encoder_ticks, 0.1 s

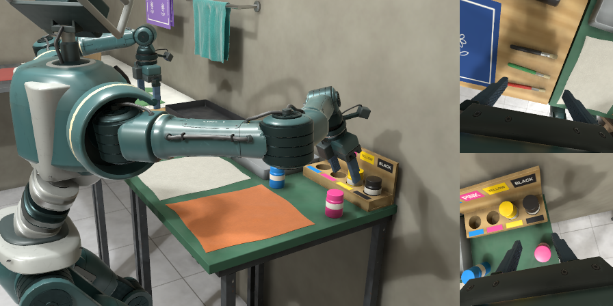R joints 97 53 -98 94 -103 68 -133, 581 -279 908, 43 1 -90, -2 -100 -2, 60. L joints 132 82 -119 116 100 -99 33, 357 388 961, 0 0 -100, 0 -100 0, 110. Torso joints 309. Base. Camera -236 -1079 1387, 49 79 -36, 85 -52 0
3157,2648,930,3121,875,2821,531,60,3551,2986,696,3370,3190,918,2427,110,309,0,0,2048

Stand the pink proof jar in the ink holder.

3162,2688,925,3208,852,2843,576,60,3551,2986,696,3370,3190,918,2427,110,309,0,0,2048
